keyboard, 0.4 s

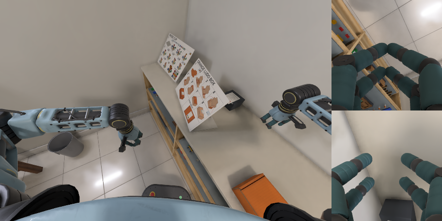R 557 494 308, 30 95 6, -93 31 -18, 35, tips 19 -26 131, 19 26 131, -19 26 131, -19 -26 131. L -163 535 224, 0 100 0, -100 0 7, 0, tips 18 7 130, 19 -6 130, -19 -8 130, -19 5 130. Base. Head 4 52. Camera 1447, 0 79 62, 100 0 0

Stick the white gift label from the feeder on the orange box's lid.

B 25 0 11.2
